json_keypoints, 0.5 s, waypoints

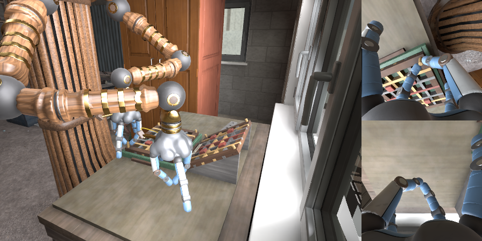R 628 -364 88, 0 0 -100, 77 64 0, 0, tips 0 -9 178, 131 0 169, 0 8 178, -131 0 169. L 336 -166 82, -1 0 -100, -97 -25 1, 9, tips 0 14 178, 116 0 177, 0 -15 178, -117 0 177. Base. Camera 845 -893 531, -31 87 -38, 94 33 -1
{"right": {"points": [628.0, -363.5, 208.0, 619.9, -370.3, 88.1, 635.3, -357.6, 88.0], "thumb": [0.0, -8.9, 178.0], "index": [131.4, 0.0, 168.6], "middle": [-0.2, 7.6, 178.1], "ring": [-131.4, 0.2, 168.5]}, "left": {"points": [336.6, -166.0, 202.4, 321.8, -169.7, 82.5, 349.9, -162.6, 82.3], "thumb": [0.0, 14.0, 177.9], "index": [115.7, 0.2, 177.3], "middle": [0.2, -14.5, 178.4], "ring": [-116.7, 0.2, 177.0]}, "base": [0.0, 0.0, 0.000]}

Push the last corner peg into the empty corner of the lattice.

{"right": {"points": [628.0, -363.3, 208.2, 619.8, -370.3, 88.3, 635.3, -357.6, 88.2], "thumb": [0.0, -6.0, 177.1], "index": [131.3, 0.0, 168.7], "middle": [-0.2, 4.3, 176.4], "ring": [-131.3, 0.2, 168.6]}, "left": {"points": [336.2, -167.8, 219.9, 319.6, -172.0, 100.0, 351.3, -163.9, 99.8], "thumb": [0.0, 16.5, 178.3], "index": [133.0, 0.2, 167.6], "middle": [0.1, -15.9, 178.0], "ring": [-133.4, 0.2, 167.4]}, "base": [0.0, -0.1, 0.000]}
